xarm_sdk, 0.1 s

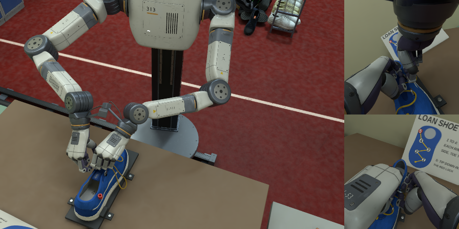R 683 -155 971, 10 38 -92, 96 -27 -1, 3, tips 17 34 106, 19 60 107, 6 44 72, -10 40 63, -22 39 57. L 692 -137 975, 36 -29 -89, -84 32 -44, 0, tips 18 -37 106, 19 -51 108, 7 -44 67, -9 -40 59, -21 -39 54. Base. Camera 1253 139 1945, -65 -5 -76, -12 99 4
right.set_servo_cartesian([683.2, -154.7, 971.1, -179.3, -23.4, 73.7])
right.set_gripper_position(24)
right.move_thumb(17.3, 34.1, 106.2)
right.move_index(18.6, 59.7, 107.5)
right.move_middle(6.2, 43.8, 72.2)
right.move_ring(-9.6, 39.7, 63.4)
right.move_little(-21.6, 39.4, 56.8)
left.set_servo_cartesian([691.7, -136.7, 975.2, -153.6, -7.3, -114.4])
left.set_gripper_position(0)
left.move_thumb(18.0, -37.1, 106.1)
left.move_index(19.2, -51.0, 107.9)
left.move_middle(6.8, -43.9, 66.7)
left.move_ring(-9.4, -39.9, 59.1)
left.move_little(-21.1, -39.4, 53.6)
base.move(0.0, 0.0, 0.0)

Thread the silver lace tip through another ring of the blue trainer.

right.set_servo_cartesian([683.1, -154.9, 971.0, -179.3, -23.3, 73.7])
right.set_gripper_position(38)
right.move_thumb(17.4, 33.1, 106.4)
right.move_index(18.5, 61.1, 107.4)
right.move_middle(6.4, 43.7, 73.3)
right.move_ring(-9.6, 40.0, 65.8)
right.move_little(-21.3, 39.2, 58.2)
left.set_servo_cartesian([691.7, -136.9, 975.3, -153.6, -7.3, -114.4])
left.move_thumb(18.0, -44.2, 103.1)
left.move_index(20.1, -45.5, 104.8)
left.move_middle(6.8, -43.9, 63.7)
left.move_ring(-9.4, -40.9, 57.0)
left.move_little(-21.1, -40.4, 51.6)
base.move(0.0, 0.1, 0.0)
